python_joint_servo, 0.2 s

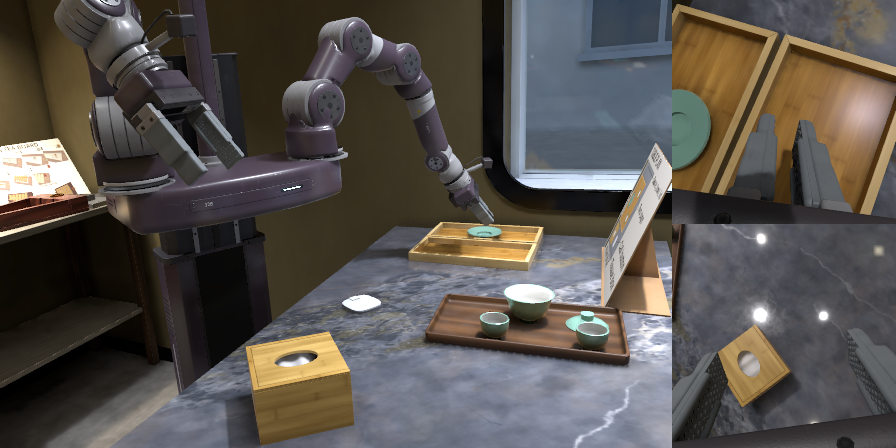R joints 17 2 4 129 54 38 79, 417 -178 417, 43 39 -81, 67 -74 0, 94. L joints 95 39 58 61 117 20 10, 82 698 108, 26 53 -80, 66 -71 -26, 16. Torso joints 780. Base. Camera 1040 -410 503, -81 52 -26, 56 83 -8
right.servo_j([0.290, 0.039, 0.067, 2.252, 0.942, 0.666, 1.385])
right.gripper.move(0.094)
left.servo_j([1.664, 0.675, 1.005, 1.062, 2.038, 0.354, 0.175])
left.gripper.move(0.016)
torso.move(0.780)
base.move(0.000, 0.000, 0.000)

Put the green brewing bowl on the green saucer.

right.servo_j([0.290, 0.039, 0.067, 2.252, 0.942, 0.667, 1.386])
left.servo_j([1.624, 0.563, 1.090, 1.115, 2.005, 0.374, 0.066])
